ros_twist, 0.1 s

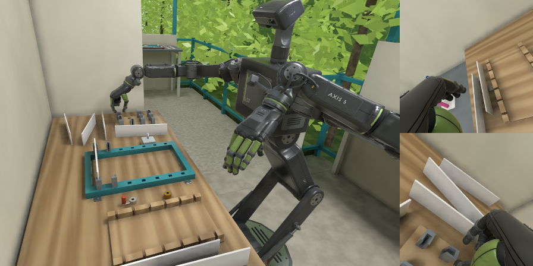R 556 -525 931, 0 -1 -100, 100 -1 0, 15, tips 15 26 124, 15 68 125, 6 43 74, -10 40 66, -21 39 60. L 349 338 1106, -1 1 -100, -97 -25 1, 96, tips 15 12 123, 21 -106 124, 4 -106 125, -13 -107 122, -28 -104 102. Base. Camera 687 793 1434, -38 -82 -43, -92 39 7

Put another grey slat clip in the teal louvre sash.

right_twist: {linear: {x: 0.000, y: 0.002, z: -0.005}, angular: {x: 0.00, y: 0.00, z: 0.00}}
right_gripper: {position: 0.015}
right_thumb: {thumb_x: 0.000, thumb_y: 0.000, thumb_z: 0.000}
right_index: {index_x: 0.000, index_y: 0.000, index_z: 0.000}
right_middle: {middle_x: 0.000, middle_y: 0.000, middle_z: 0.000}
right_ring: {ring_x: 0.000, ring_y: 0.000, ring_z: 0.000}
right_little: {little_x: 0.000, little_y: 0.000, little_z: 0.000}
left_twist: {linear: {x: 0.000, y: 0.000, z: 0.000}, angular: {x: 0.00, y: 0.00, z: 0.00}}
left_gripper: {position: 0.096}
left_thumb: {thumb_x: 0.000, thumb_y: 0.000, thumb_z: 0.000}
left_index: {index_x: 0.000, index_y: 0.000, index_z: 0.000}
left_middle: {middle_x: 0.000, middle_y: 0.000, middle_z: 0.000}
left_ring: {ring_x: 0.000, ring_y: 0.000, ring_z: 0.000}
left_little: {little_x: 0.000, little_y: 0.000, little_z: 0.000}
cmd_vel: {linear: {x: 0.000, y: 0.000}, angular: {z: 0.00}}
